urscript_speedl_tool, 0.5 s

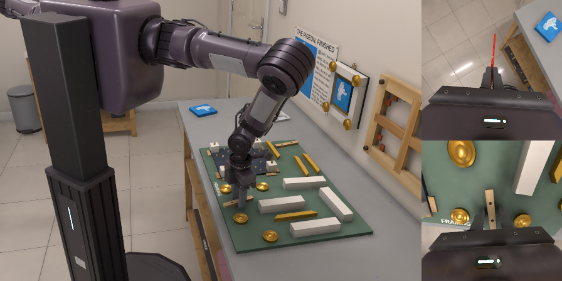R 92 699 918, 0 100 0, 42 0 -91, 32. L -366 527 1538, 16 91 39, 92 0 -39, 3. Base. Camera 725, 0 47 88, 100 -1 0

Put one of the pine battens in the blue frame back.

speedl(in_tool([0.000, 0.000, 0.000, 0.00, 0.00, 0.00]), a=5) # right
rq_move(254) # right
speedl(in_tool([0.000, 0.000, 0.000, 0.00, 0.00, 0.00]), a=5) # left
rq_move(255) # left
set_base([0.000, 0.000, 0.000])
